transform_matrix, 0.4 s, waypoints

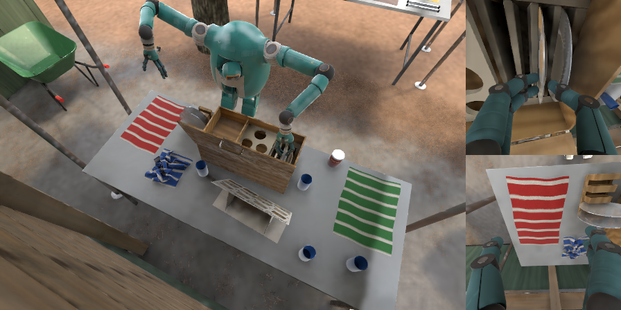R 340 -400 365, 19 -1 -98, 0 100 0, 126, tips 0 -75 146, 12 74 147, -12 74 147. L 461 490 198, 27 20 -94, -1 98 20, 13, tips 0 16 145, 12 -15 147, -12 -14 146. Base. Camera 1177 551 1382, -43 -23 -87, -42 91 -3
right matrix: -0.981 0.004 0.195 0.340 0.003 1.000 -0.005 -0.400 -0.195 -0.005 -0.981 0.365; gripper: 0.126; thumb: 0.000 -0.075 0.146; index: 0.012 0.074 0.147; middle: -0.012 0.074 0.147
left matrix: -0.963 -0.009 0.270 0.461 0.046 0.980 0.196 0.490 -0.267 0.201 -0.943 0.198; gripper: 0.013; thumb: 0.000 0.016 0.145; index: 0.012 -0.015 0.147; middle: -0.012 -0.014 0.146
base: 0.000 0.000 0.000

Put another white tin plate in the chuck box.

left matrix: -0.963 -0.009 0.270 0.460 0.046 0.980 0.196 0.484 -0.266 0.201 -0.943 0.245; gripper: 0.014; middle: -0.012 -0.015 0.147
